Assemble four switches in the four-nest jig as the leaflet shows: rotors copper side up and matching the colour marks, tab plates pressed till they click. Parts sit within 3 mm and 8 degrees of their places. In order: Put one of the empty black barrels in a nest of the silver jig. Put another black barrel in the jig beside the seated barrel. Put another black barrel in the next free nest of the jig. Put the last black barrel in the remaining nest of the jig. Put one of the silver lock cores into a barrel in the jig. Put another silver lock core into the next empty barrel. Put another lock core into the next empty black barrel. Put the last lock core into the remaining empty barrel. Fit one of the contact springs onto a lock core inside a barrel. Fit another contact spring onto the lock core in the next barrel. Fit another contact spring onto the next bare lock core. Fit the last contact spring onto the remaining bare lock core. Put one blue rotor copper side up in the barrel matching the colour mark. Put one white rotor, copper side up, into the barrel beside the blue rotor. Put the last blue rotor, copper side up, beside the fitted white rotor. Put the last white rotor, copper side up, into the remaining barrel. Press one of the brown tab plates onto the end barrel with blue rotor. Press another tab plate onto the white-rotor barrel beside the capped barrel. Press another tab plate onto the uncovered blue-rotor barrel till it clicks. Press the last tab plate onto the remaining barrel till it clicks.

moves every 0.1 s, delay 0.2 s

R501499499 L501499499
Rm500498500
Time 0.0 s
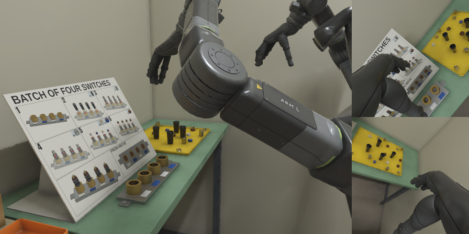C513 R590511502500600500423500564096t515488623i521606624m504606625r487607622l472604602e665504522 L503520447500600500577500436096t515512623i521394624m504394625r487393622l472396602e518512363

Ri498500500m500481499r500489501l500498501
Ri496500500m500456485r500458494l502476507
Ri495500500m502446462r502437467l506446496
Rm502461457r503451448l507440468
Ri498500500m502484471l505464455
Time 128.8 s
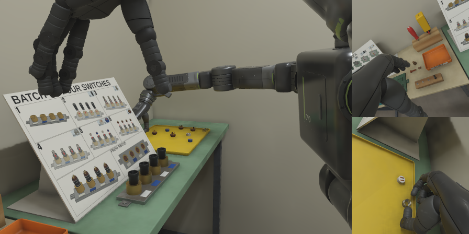C513 R465584525500600500436500424014t518526607i518567607m506544574r490540566l478539559e551526523 L486509326500600500599500487096t515512623i521394624m504394625r487393622l472396602e550511278

hold
hold
Rt500506499i500495500
Ri501490501
Rt500504500i501495501
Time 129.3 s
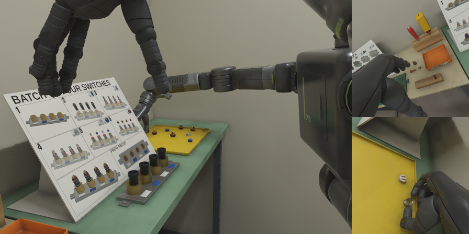C513 R465585525500600500436500424012t518528607i518566607m506543574r490540566l478539559e551526523 L486509326500600500599500487096t515512623i521394624m504394625r487393622l472396602e550511278

Ri501495500
Rt500499500i500499499
Ri500497498m500500499
Rt500501499i500496498m500500497r500500497l500500498
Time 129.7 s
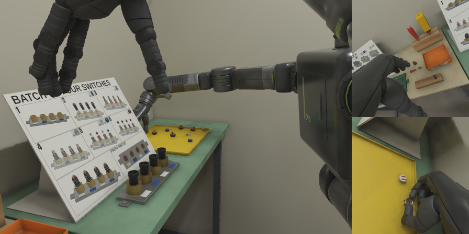C513 R465585525500600500436500424005t518531607i519559608m506543574r490540566l478539559e551526523 L486509326500600500599500487096t515512623i521394624m504394625r487393622l472396602e550511278

Rt500503498i501495498l501500497
R501496500t500504498i501495498m500500497r500500497
R501491500i501494498m500500497r500500497l501501498
R501481499m500500497r500500497l500500498
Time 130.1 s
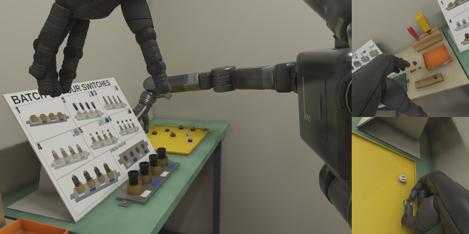C513 R465584525500600500436500424005t518532606i519559608m506544571r490540563l479539557e551526523 L486509326500600500599500487096t515512623i521394624m504394625r487393622l472396602e550511278

R501471499m500500497r500500497l500500498e502483502
R503462497m500500497r500500497l500500498
R505455494
R510457486m500500497r500501498l500501498
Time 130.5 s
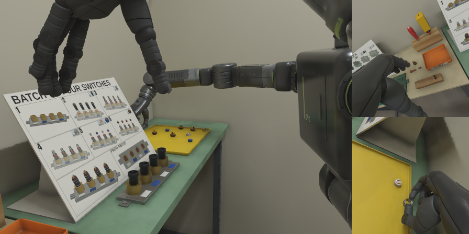C513 R465574524500600500436500424004t518532607i518559609m506544567r490540559l479540554e552520524 L486509326500600500599500487096t515512623i521394624m504394625r487393622l472396602e550511278

R516464476
R523477465500499500500
R528487457i501493496m500501499r499501499l500501499e531492518
R531495452e527492515
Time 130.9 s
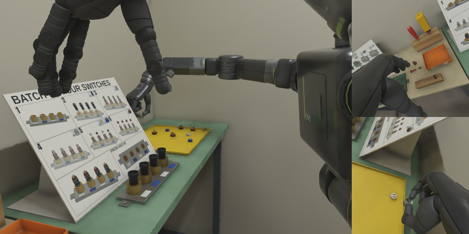C513 R470561516500600500436500423004t518532607i518559609m506544564r490541557l478541552e560514530 L486509326500600500599500487096t515512623i521394624m504394625r487393622l472396602e550511278

R531498451
R528499449t499502498m500501499r500501499l500500499
R525500447
R520499445
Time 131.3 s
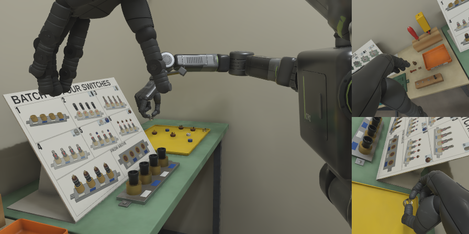C513 R482560496500600501436500423005t518532607i518559609m506545563r490542556l478542551e570512535 L486509326500600500599500487096t515512623i521394624m504394625r487393622l472396602e550511278

R516499444e493492496
R511499443
R506499442
R501499443
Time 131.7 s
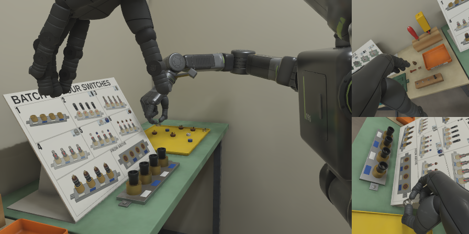C513 R488560474500600501436500423005t518532607i518559608m506545562r490542556l478542551e568509534 L486509326500600500599500487096t515512623i521394624m504394625r487393622l472396602e550511278

R497499442e468487478
R494499443
R492498443
R491500444
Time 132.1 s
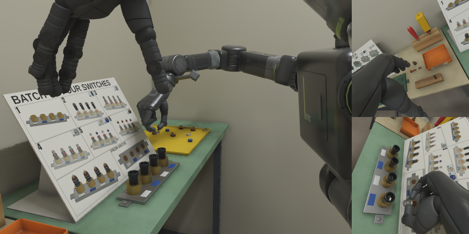C513 R486560451500600500436500423005t518532607i518559608m506545562r490542556l478542551e555505525 L486509326500600500599500487096t515512623i521394624m504394625r487393622l472396602e550511278

R491501445e466491464
R493506451
R495512460
R497517474
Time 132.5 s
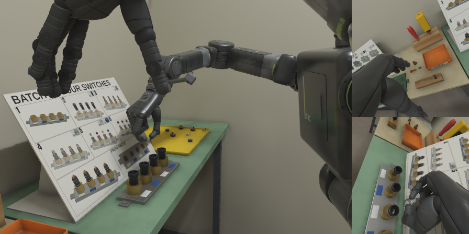C513 R482561429500600500436500423005t518532607i518559608m506545562r490542556l478542551e542502512 L486509326500600500599500487096t515512623i521394624m504394625r487393622l472396602e550511278

R498518486
R499513495
hold
hold
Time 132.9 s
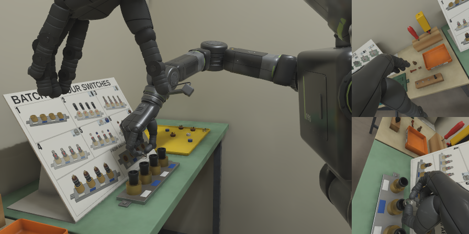C513 R481568422500600500436500423005t518532607i518559608m506545562r490542556l478542551e537505506 L486509326500600500599500487096t515512623i521394624m504394625r487393622l472396602e550511278

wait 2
R501499501
R501499502
hold
R502499502
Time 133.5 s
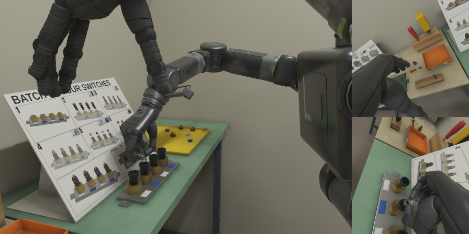C513 R481568422500600500436500423005t518532607i518559608m506545562r490542556l478542551e537505506 L486509326500600500599500487096t515512623i521394624m504394625r487393622l472396602e550511278

hold
hold
hold
R501500500
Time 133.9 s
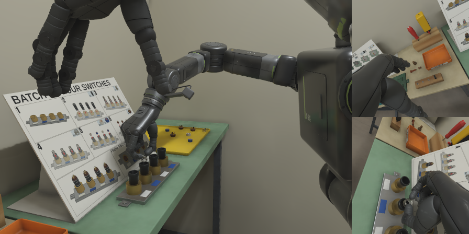C513 R481568422500600500436500423005t518532607i518559608m506545562r490542556l478542551e537505507 L486509326500600500599500487096t515512623i521394624m504394625r487393622l472396602e550511278

R501502500
R501503501
R501504501
R501504501
R501505501
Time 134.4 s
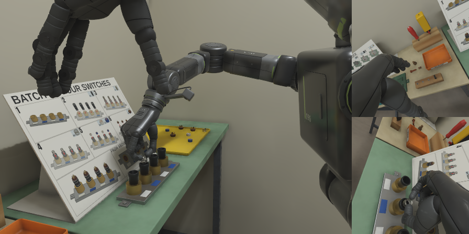C513 R481569422500600500436500423005t518532607i518559608m506545562r490542556l478542551e537506506 L486509326500600500599500487096t515512623i521394624m504394625r487393622l472396602e550511278

R501504501
R501504501
R501503501
Rt499501499i502492496r500501500
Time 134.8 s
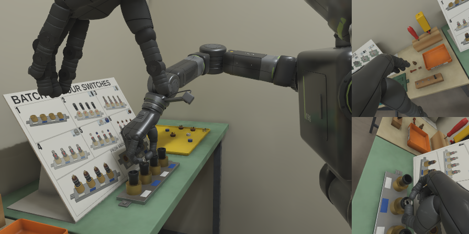C513 R481571422500600500436500423005t518532607i518559608m506545562r490542556l478542551e537507506 L486509326500600500599500487096t515512623i521394624m504394625r487393622l472396602e550511278

hold
hold
Ri500497498
Rt500501499i499501500
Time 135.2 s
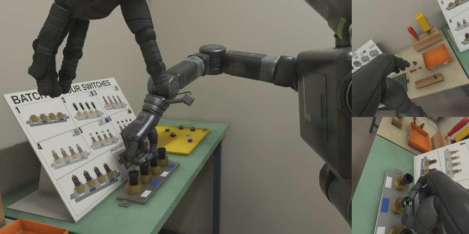C513 R481572422500600500436500423006t518531608i519557608m506545562r490543556l478542551e536507506 L486509326500600500599500487096t515512623i521394624m504394625r487393622l472396602e550511278

Rt500500499i499502500r500499500
Rt500498500i499502500
Rt500497500i500503500m500500501
Rt499494501i499508500m500499505r500499504l500499501
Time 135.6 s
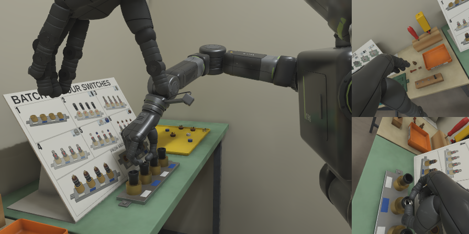C513 R481572422500600500436500423007t518531607i518559608m506545562r490542556l478542551e536507506 L486509326500600500599500487096t515512623i521394624m504394625r487393622l472396602e550511278

Rt499497500m500499506l501498505
Rm500500506r500499507l501499504
Rt500501499m500500506
Rm500499505r500499505l501498503
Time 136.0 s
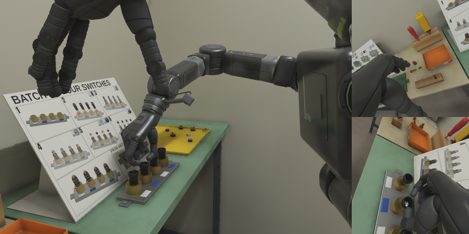C513 R481572422500600500436500423015t517526607i517567608m506544569r490541561l478540555e536507506 L486509326500600500599500487096t515512623i521394624m504394625r487393622l472396602e550511278

R502495501500501500500r500500502
R502488503500502500500r500500502l500499503e502490500
R505482510500505500500i500500499m500500501
R509481520500508500500
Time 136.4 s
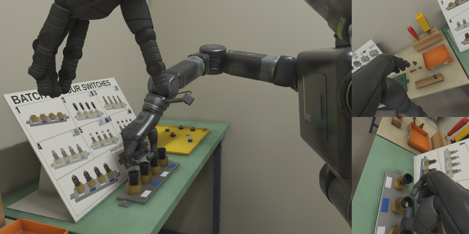C513 R481570422500600500435500424014t517527606i517567608m506543573r490540565l479538558e537506507 L486509326500600500599500487096t515512623i521394624m504394625r487393622l472396602e550511278

R514484531500512500500l500501501
R518488541500516500500
R520492546500519500500
R519495546500520500500e532496530
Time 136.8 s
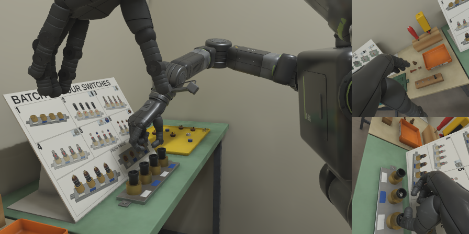C513 R486564433500600500424500435014t517527606i517567607m506543574r490540566l478539559e545501515 L486509326500600500599500487096t515512623i521394624m504394625r487393622l472396602e550511278

R518497544500520500500e532498526
R518498541500519500500e531499523
R517499540500519500500
R517499539500520500500
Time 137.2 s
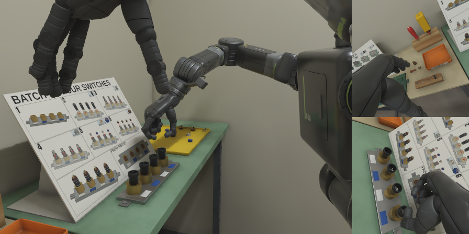C513 R493563450499600500409499458014t517527606i517567607m506543574r490540566l478539559e558501526 L486509326500600500599500487096t515512623i521394624m504394625r487393622l472396602e550511278

R517500538500520499500
R516499537501520499500
R515499536501519500500
R515499535501519500500
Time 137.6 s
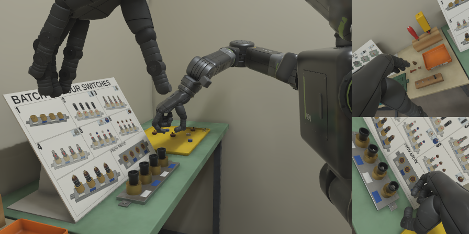C513 R500563465500600500401500484014t517527606i517567607m506543574r490540566l478539559e570503534 L486509326500600500599500487096t515512623i521394624m504394625r487393622l472396602e550511278

R515499535500520500500
R515499535500520500500e525504508
R515499535500520500500
R514499534500519499500
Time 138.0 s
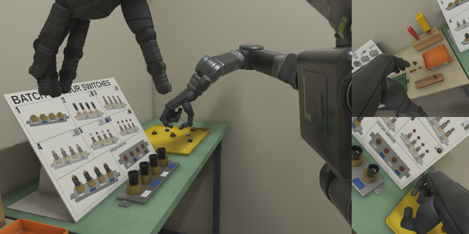C513 R506563479499600500401499511014t517527606i517567607m506543574r490540566l478539559e581506538 L486509326500600500599500487096t515512623i521394624m504394625r487393622l472396602e550511278

R514499534500519499500
R514499534501520499500
R515499534501520500500
R515499535501520500500
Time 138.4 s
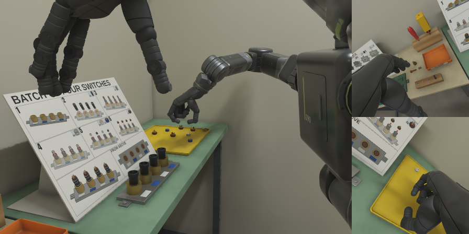C513 R511563493500600500407500537014t517527606i517567607m506543574r490540566l478539559e590510541 L486509326500600500599500487096t515512623i521394624m504394625r487393622l472396602e549511278

R515500535500519500500
R514500535500520500500
R514500536500520500500
R515499536500520500500
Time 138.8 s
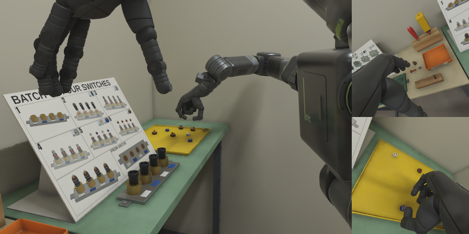C513 R517563507499600500421500561014t517527606i517567607m506543574r490540566l478539559e599514542 L486509326500600500599500487096t515512623i521394624m504394625r487393622l472396602e549511278

R516499537500519499500
R516500538501519499500
R516502540501520500500
R517504540500520500500
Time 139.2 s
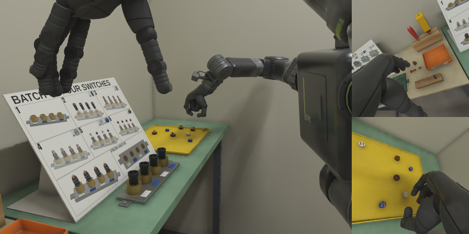C513 R523563521500600500440500580014t517527606i517567607m506543574r490540566l478539559e607519542 L486509326500600500599500487096t515512623i521394624m504394625r487393622l472396602e549511278

R518508542500520500500
R518514543500520499500
R516523539501519500500
R513531532501517500500
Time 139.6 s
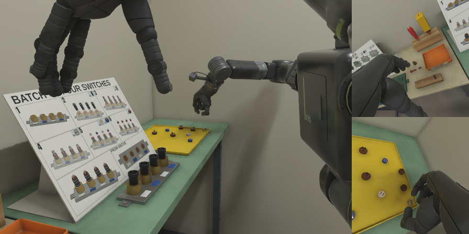C513 R530566538500600499464500593014t517527606i517567607m506543574r490540566l478539559e614522542 L486509326500600500599500487096t515512623i521394624m504394625r487393622l472396602e549511278

R509532521501512500500
R505527511500508500500
R502518504
hold
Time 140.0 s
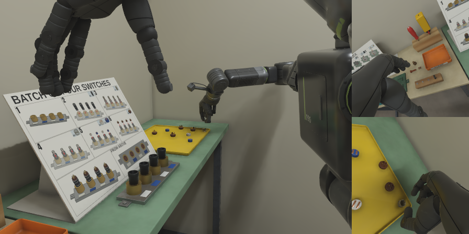C513 R535578547500600500481500598014t517527606i517567607m506543574r490540566l478539559e616523541 L486509327500600500599500487096t515512623i521394624m504394625r487393622l472396602e549511278

hold
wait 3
R499499499
R498499498
hold
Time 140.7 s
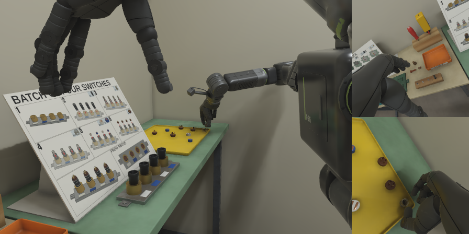C513 R535580548500600500482500598014t517527606i517567607m506543574r490540566l478539559e616523541 L486509326500600500599500487096t515512623i521394624m504394625r487393622l472396602e549511278

hold
hold
R500504501
R500508502
